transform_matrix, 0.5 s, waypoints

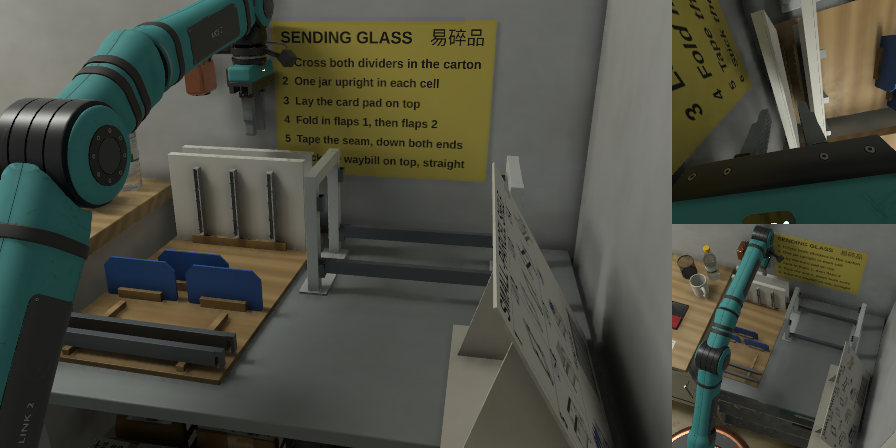R 870 348 239, 2 0 -100, -91 -42 -2, 36. Base. Camera 34 -552 509, 71 60 -36, 64 -77 -2
matrix: 0.419 -0.908 0.020 0.870 -0.908 -0.419 0.001 0.348 0.008 -0.019 -1.000 0.239; gripper: 0.036
base: 0.000 0.000 0.000

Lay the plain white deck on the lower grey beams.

matrix: 0.421 -0.907 0.022 0.869 -0.907 -0.421 0.010 0.354 0.000 -0.024 -1.000 0.156
